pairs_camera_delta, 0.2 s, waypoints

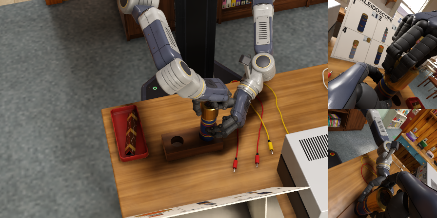R 125 -6 1444, 4 61 79, 87 -40 27, 48, tips 15 14 125, 24 78 126, 6 78 126, -10 40 66, -21 39 59. L 127 41 1502, -89 41 20, -22 -76 61, 35, tips 15 -21 124, 23 -70 125, 6 -72 125, -10 -43 56, -22 -42 51. Base. Camera 1311, -4 -62 -79

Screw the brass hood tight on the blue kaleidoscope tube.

R: position x=+0 y=+1 z=-1 rotation rx=+0.1 ry=+0.3 rz=+0.4 grip=-17 thumb thumb_x=+0 thumb_y=+10 thumb_z=+0 index index_x=+0 index_y=-8 index_z=+0 middle middle_x=+0 middle_y=-4 middle_z=+0 ring ring_x=+0 ring_y=+0 ring_z=+0 little little_x=+0 little_y=+0 little_z=+0 | L: position x=+1 y=+0 z=+0 rotation rx=+0.1 ry=+0.0 rz=+0.0 grip=-15 thumb thumb_x=+3 thumb_y=-35 thumb_z=-12 index index_x=-1 index_y=+17 index_z=-5 middle middle_x=-1 middle_y=+18 middle_z=-7 ring ring_x=+0 ring_y=+1 ring_z=+0 little little_x=+0 little_y=+0 little_z=+0 | base forward=+0 left=+0 turn_left=+0.0
